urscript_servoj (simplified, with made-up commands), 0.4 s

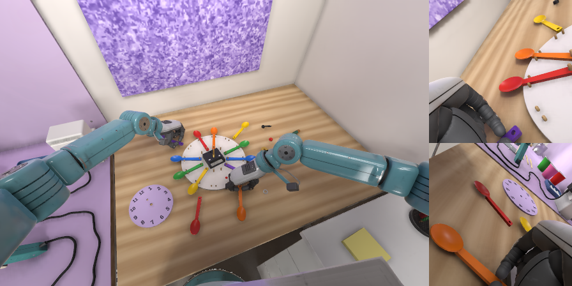R joints 47 48 -70 104 82 -49 -45, 385 -132 10, 0 3 -100, 7 100 3, 1, tips 19 34 107, 19 55 108, 6 45 63. L joints 65 14 -73 50 73 -38 -6, 615 56 10, -6 -13 -99, -81 59 -2, 1, tips 19 -34 107, 18 -55 109, 7 -45 63. Torso joints 329. Base. Head -9 51. Camera 136 -12 579, 62 -10 -78, -15 -99 0
right: servoj([0.8183, 0.8405, -1.2197, 1.8175, 1.4255, -0.8547, -0.7809])
right: rq_move(251)
right: set_thumb([0.019, 0.034, 0.107])
right: set_index([0.019, 0.055, 0.108])
right: set_middle([0.006, 0.045, 0.063])
left: servoj([1.1272, 0.2425, -1.2815, 0.8648, 1.2801, -0.6691, -0.1001])
left: rq_move(252)
left: set_thumb([0.019, -0.034, 0.107])
left: set_index([0.018, -0.055, 0.109])
left: set_middle([0.007, -0.045, 0.063])
set_torso([0.329])
set_base([0.000, 0.000, 0.0000])
set_head([-0.1555, 0.8894])

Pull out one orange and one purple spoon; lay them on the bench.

right: servoj([0.8080, 0.8233, -1.2372, 1.7742, 1.4308, -0.8301, -0.8153])
right: rq_move(255)
right: set_thumb([0.018, 0.038, 0.104])
right: set_index([0.020, 0.051, 0.106])
right: set_middle([0.006, 0.045, 0.062])
left: servoj([1.1084, 0.2091, -1.2704, 0.7927, 1.3022, -0.6428, -0.1623])
left: rq_move(254)
left: set_thumb([0.019, -0.044, 0.102])
left: set_index([0.020, -0.047, 0.104])
left: set_middle([0.007, -0.045, 0.064])
set_base([0.000, 0.000, -0.0001])
